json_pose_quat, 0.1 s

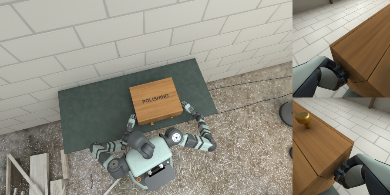R 295 -469 917, 80 24 -56, 53 17 83, 0, tips 9 32 103, 18 37 102, 3 41 105, -10 42 102. L 394 -68 920, 58 -58 -57, -40 41 -82, 0, tips 8 -34 103, 18 -35 101, 3 -43 105, -11 -42 102. Base. Camera -25 29 2484, 32 -16 -94, -48 -88 -1
{"right": {"position": [0.295, -0.469, 0.917], "rotation": [0.285, 0.522, 0.711, 0.375], "gripper": 0.000, "thumb": [0.009, 0.032, 0.103], "index": [0.018, 0.037, 0.102], "middle": [0.003, 0.041, 0.105], "ring": [-0.010, 0.042, 0.102]}, "left": {"position": [0.394, -0.068, 0.920], "rotation": [0.180, -0.335, 0.820, -0.428], "gripper": 0.000, "thumb": [0.008, -0.034, 0.103], "index": [0.018, -0.035, 0.101], "middle": [0.003, -0.043, 0.105], "ring": [-0.011, -0.042, 0.102]}, "base": [0.000, 0.000, 0.000]}

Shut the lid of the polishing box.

{"right": {"position": [0.297, -0.461, 0.913], "rotation": [0.276, 0.520, 0.714, 0.378], "thumb": [0.010, 0.036, 0.102], "index": [0.020, 0.045, 0.106], "middle": [0.004, 0.041, 0.105], "ring": [-0.010, 0.043, 0.102]}, "left": {"position": [0.390, -0.073, 0.916], "rotation": [0.175, -0.332, 0.822, -0.427], "thumb": [0.009, -0.037, 0.102], "index": [0.021, -0.044, 0.105], "middle": [0.003, -0.042, 0.105]}}
